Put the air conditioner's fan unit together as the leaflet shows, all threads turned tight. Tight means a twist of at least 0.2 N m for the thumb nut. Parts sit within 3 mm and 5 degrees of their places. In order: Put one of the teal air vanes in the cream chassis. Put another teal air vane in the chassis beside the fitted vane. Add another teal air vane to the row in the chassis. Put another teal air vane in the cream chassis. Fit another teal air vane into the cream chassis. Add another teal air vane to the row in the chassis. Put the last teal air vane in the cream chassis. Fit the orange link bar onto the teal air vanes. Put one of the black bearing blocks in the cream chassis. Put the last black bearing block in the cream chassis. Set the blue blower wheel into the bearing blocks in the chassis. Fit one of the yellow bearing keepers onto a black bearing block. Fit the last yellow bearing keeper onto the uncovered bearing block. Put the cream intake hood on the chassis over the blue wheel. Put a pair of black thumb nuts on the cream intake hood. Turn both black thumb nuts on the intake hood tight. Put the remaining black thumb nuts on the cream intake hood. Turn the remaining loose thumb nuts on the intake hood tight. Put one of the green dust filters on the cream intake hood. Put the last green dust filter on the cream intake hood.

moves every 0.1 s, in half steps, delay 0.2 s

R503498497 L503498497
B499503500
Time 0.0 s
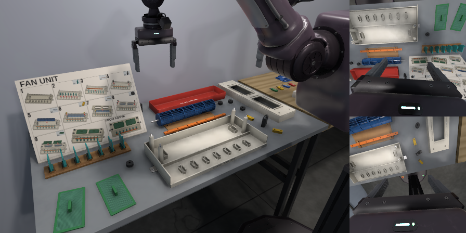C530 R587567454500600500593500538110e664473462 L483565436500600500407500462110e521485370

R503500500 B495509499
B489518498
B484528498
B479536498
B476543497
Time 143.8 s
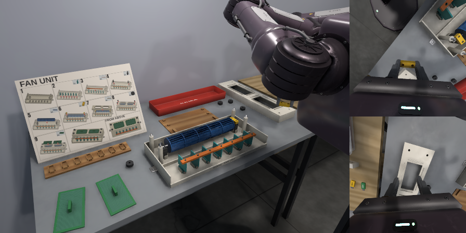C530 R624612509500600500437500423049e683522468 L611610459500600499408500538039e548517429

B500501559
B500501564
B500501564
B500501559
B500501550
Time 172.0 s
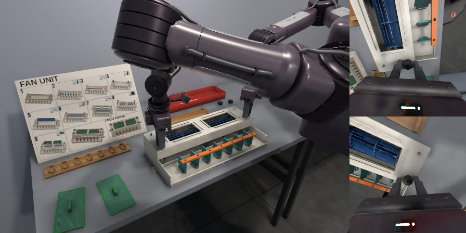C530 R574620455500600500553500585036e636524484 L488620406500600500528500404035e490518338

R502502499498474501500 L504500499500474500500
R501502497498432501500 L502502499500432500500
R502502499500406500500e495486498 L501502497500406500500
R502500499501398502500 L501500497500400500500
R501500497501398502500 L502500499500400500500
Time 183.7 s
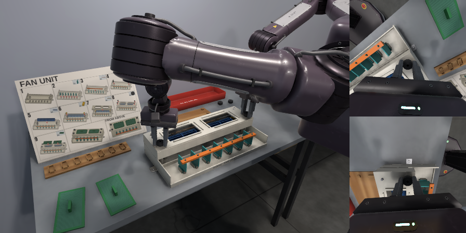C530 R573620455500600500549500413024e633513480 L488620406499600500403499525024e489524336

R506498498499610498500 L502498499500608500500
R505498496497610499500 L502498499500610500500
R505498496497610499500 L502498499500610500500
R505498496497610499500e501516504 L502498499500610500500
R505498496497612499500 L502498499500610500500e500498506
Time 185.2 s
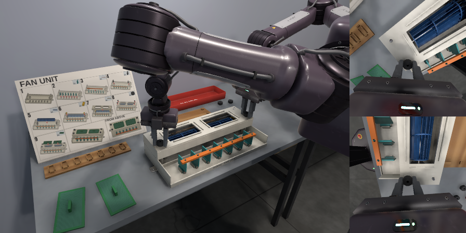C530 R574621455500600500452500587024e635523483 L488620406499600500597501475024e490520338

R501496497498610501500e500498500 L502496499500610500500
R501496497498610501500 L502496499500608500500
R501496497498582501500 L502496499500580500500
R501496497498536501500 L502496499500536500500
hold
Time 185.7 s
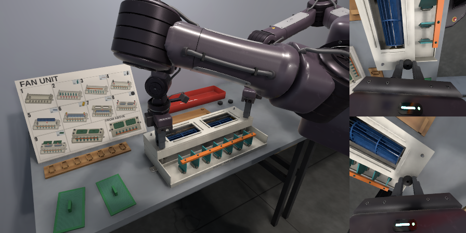C530 R574621455500600500549500587024e636525484 L488620406500600500530500405024e490518338

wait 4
R502494495
hold
hold
R502498499500500500500
hold
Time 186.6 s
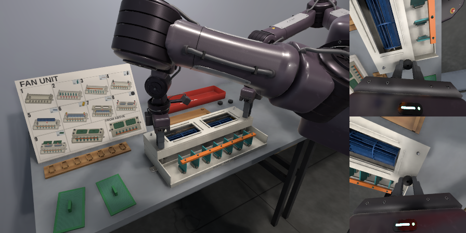C530 R574621455500600500556500583024e636526484 L488620406500600500522500402024e490518338

hold
hold
R502498499500500500510 L502496499500500500510
hold
hold
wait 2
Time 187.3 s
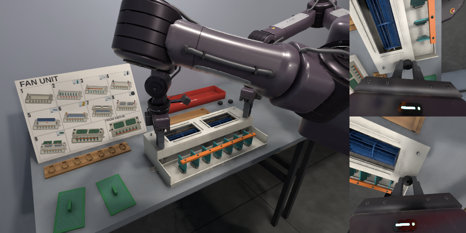C530 R574621455500600500556500583025e636526484 L488620406500600500522500402024e490518339

R504500499
R504500499500494500500 L504500499500496500500
R503496497498458501500 L504500499500458500500
R501494497499416503500 L502498499500414500500
R501496497501396502500e494482496 L501498497500394500500
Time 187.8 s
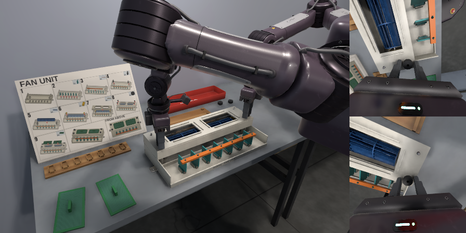C530 R574621455500600500555500584034e636526484 L488620406500600500523500403034e490518339

R503498497500390500500 L501498497501392502500
R502498499500390500500e492480495 L501500497498392501500
R502500499501390502500 L502498499500390500500
R502498499501390502500 L503498501501390502500e498508501
R502498499500390500500e492482495 L504498499500390500500
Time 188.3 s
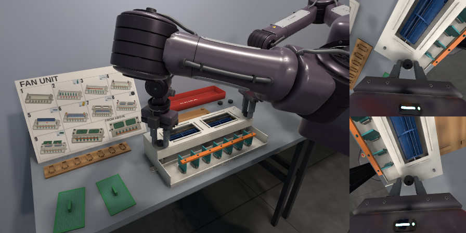C530 R573620455500600499465501594034e635521483 L488620405500600500592500461034e489523337

R502498499500392500500e491478493 L504498499500390500500
R502498499501392502500 L502498499500390500500
R504500499501390502500e493480492 L502498499500392500500
R502500499501390502500 L502498499500392500500
R502498499500390500500 L502500499500390500500e499506503
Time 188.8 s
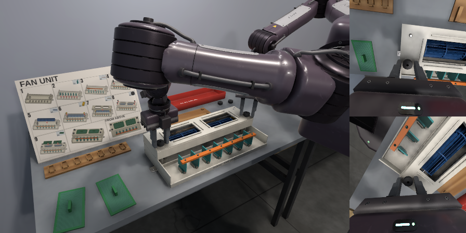C530 R573620455500600499401500517034e634516481 L488620406500600500579500561034e488526336

R502498499500390500500 L502498499500390500500e501494508
R502498499499392503500 L502496499500392500500
R504498499499392503500e491478488 L504498499500392500500
R504500501501390502500e492490495 L504500499498390501500e503496508
R502500499501390502500 L502498499498390501500
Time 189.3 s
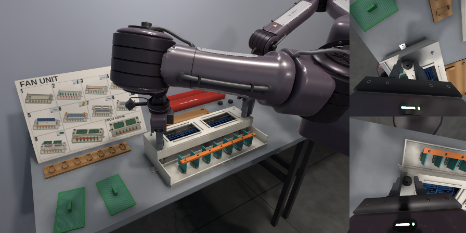C530 R573620455500600499436499423034e632510479 L488620406500600501488499599034e488527335

R502498499500392500500e494496496 L503496501500390500500e498502507
R502498499500392500500e499506503 L504500499500390500500
R502498499501390502500 L501498497500390500500e501496508
R502500499501390502500e499504503 L502498499500392500500
R502498499501390502500 L504498499501392502500
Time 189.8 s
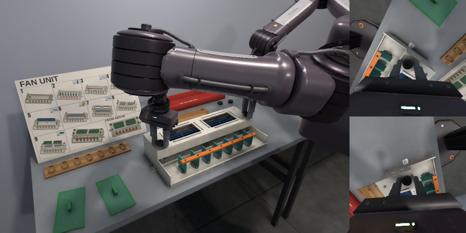C530 R573620455500600499535499406034e631508478 L488620406500600500408500539034e488528335

R503500501500392500500e498504501 L504500499500390500500e500496506
R502498499500392500500e499506503 L502498499500390500500
R504500499500396500500 L502496499500396500500
R502498499501432502500 L502498499500432500500
R502498499500474500500 L502498499500476500500
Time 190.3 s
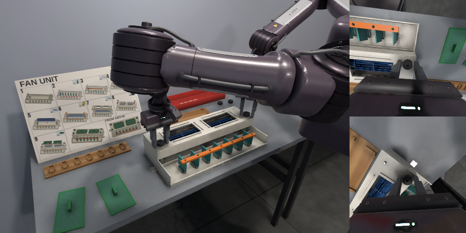C530 R573620455500600499599500483034e631509478 L488620406500600500420500440034e488527336

hold
R504500499500500500466 L502498499500500500466
hold
hold
hold
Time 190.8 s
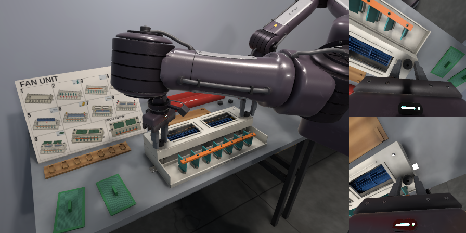C530 R573620455500600499599500514034e631507477 L488620406500600500442500419034e488528335

hold
hold
R502498499500506500500 L502498499500506500500
R502498499500542500500 L502498499500542500500e501490508
R502498499500586500500 L502498499500584500500
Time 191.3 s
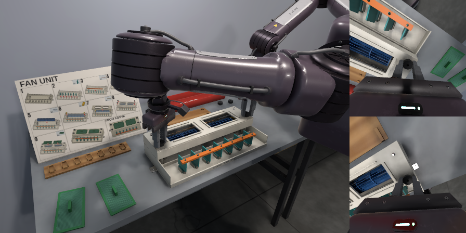C530 R573620455500600499599500514024e631507477 L488620406500600500442500419024e488528335

R502498499500606500500 L502498499500606500500
R504498501499610498500 L502498499500610500500e503482508
R504498501499608498500 L502498499500608500500
R506498498499608498500e505518509 L502498499500608500500
R506498498499610498500 L502498499500610500500
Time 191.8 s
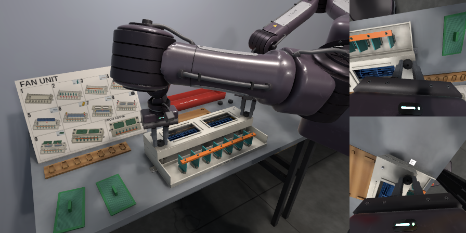C530 R573620455500600500582500443024e633512480 L488620406500600500402500480024e488525336

R508498497497610499500 L502498499500610500500
R508498497497610499500e505520507 L502498499500608500500e504484511
R509498495497608499500e501518504 L502498499500610500500
R509498495497608499500e501518504 L502498499500610500500
R508498493497610499500 L502498499500610500500e499504509
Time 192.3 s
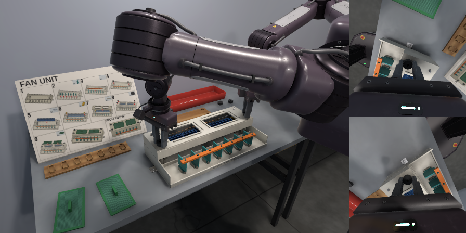C530 R573620455499600500491500400024e634518482 L488620406500600500433500574024e489521337

R508498493497610499500 L502498499500610500500
R507498491496608499500 L502498499500608500500e498506507
R505498492496608499500 L502498499500608500500
R505498490496610499500e497500499 L502498499500610500500
R505498490496608499500e497496499 L502498499500610500500e500508511
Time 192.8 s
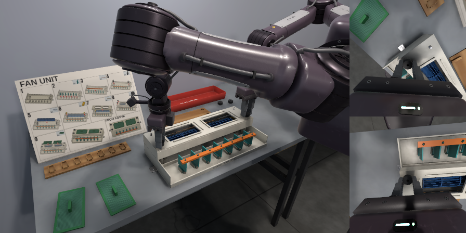C530 R573620456499600501409500458024e636523484 L488620406500600500531500595024e489520337

R503498490497608499500e501512504 L502498499500610500500
R503498490497610499500e498500501 L502498499500610500500
R501498491496610501500e495494498 L503498501500610500500e500502506
R501498491496608501500e500506500 L503498501500610500500
R499498492496608501500e497500499 L503498501500610500500e499502509
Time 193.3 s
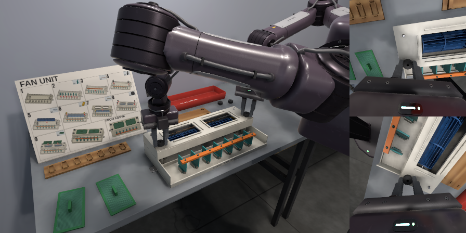C530 R574620456500600501418500558024e636523484 L488620405500600500598500521024e490520337

R499498492498608501500e496496499 L502498499500610500500e498506507
R499498492498608501500e501506502 L502498499500610500500
R498498494498610501500e504518505 L502498499500610500500
R498498494498604501500 L502496499500604500500
R499498496498568501500 L504496499500566500500
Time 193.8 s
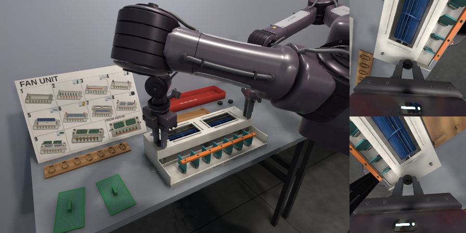C530 R574620455500600500508500600024e636523484 L488620406500600500567500425024e490520337

L504496499500524500500
hold
hold
R499498498499500503510 L504496499500500500510
hold
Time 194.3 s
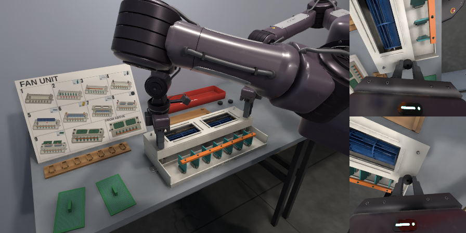C530 R574620455500600500556500583024e636526484 L488620406500600500522500402024e490518338

hold
hold
hold
hold
hold
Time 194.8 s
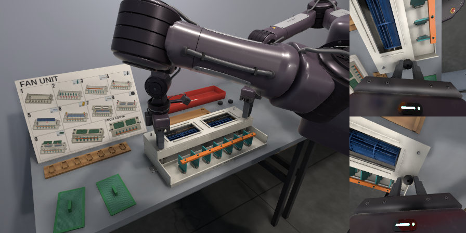C530 R573620455500600499556501583034e637527484 L488620406500600500522500402024e490518338

hold
R502498499500494500500 L502498499500494500500
R502498499500460500500e492488496 L500500500500460500500
R502498499500420500500 L500500500500422500500
R502498499500402500500 L501500497500402500500
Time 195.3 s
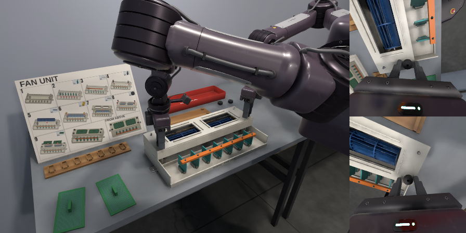C530 R574620455500600499555501584034e637526484 L488620406500600500523500403034e490518338

R501500497501398502500e494484496 L501498497500398500500
R502498499501398502500 L502498499498398501500
R504498499500398500500 L503498501500398500500e498510507
R502500499500398500500 L502498499501398502500
R502500499501398502500e491480493 L502498499501396502500
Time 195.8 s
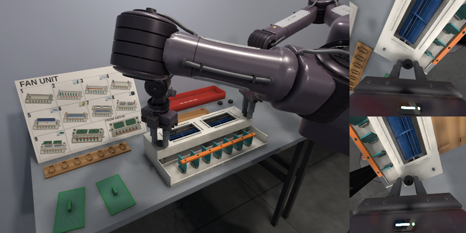C530 R573620455500600499470501596034e636522483 L488620405500600500590500456034e489523337

R502498499501398502500 L504498499500396500500
R502498499501398502500 L504498499500398500500
R502498499500398500500 L502498499500398500500
R502498499500396500500e490478491 L502498499500398500500e497508503
R502500499501396502500 L502498499500398500500
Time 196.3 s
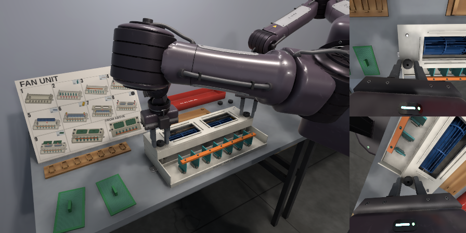C530 R573620455500600499404500529034e634517482 L488620406500600500587500550034e488526336

R502500499501398502500 L502498499500398500500e500500506
R504498499500398500500 L504500499500398500500e501494508
R504498499500398500500 L504498499500398500500
R502498499499398503500e491478488 L502498499500398500500
R502498499499398503500e495486493 L502498499500396500500e501496508
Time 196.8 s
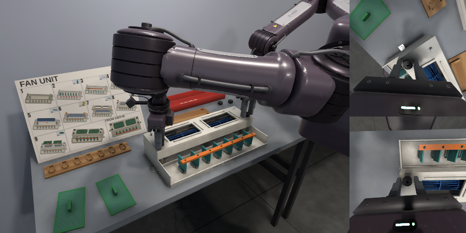C530 R573620455500600499423500436034e632511479 L488620406500600500506500600034e488527336

R502498499501398502500e498502501 L502498499498398501500
R504500501501398502500 L503498501498398501500
R503500501500398500500e498504501 L504500499500398500500e499504504
R502498499500398500500 L503498497500398500500e501488504
R502498499501398502500e498502501 L502496499501398502500
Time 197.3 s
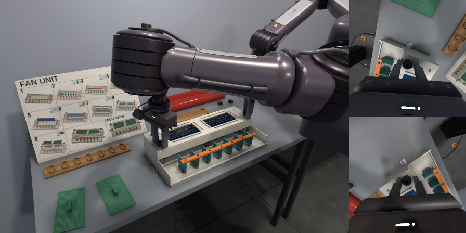C530 R574620455500600499510499401034e631508478 L488620406500600500421500561034e488528336

R502498499501402502500e501508504 L502498499501402502500
R504500499500436500500 L504500499500436500500
R502500499500476500500 L502498499500476500500
hold
R502498499500502500466 L502498499500500500466
